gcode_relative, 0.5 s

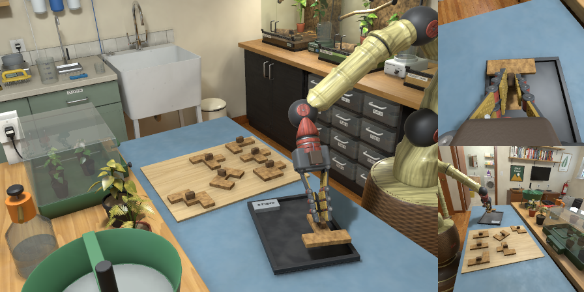R 413 375 877, -13 62 -78, 97 23 2, 15. Base. Camera 560 1257 1524, 11 -89 -44, -99 -9 -6

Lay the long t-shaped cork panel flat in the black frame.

G91 G1 X-5.8 Y2.2 Z-16.1 A0.2 B-0.2 C0.9 S7.1
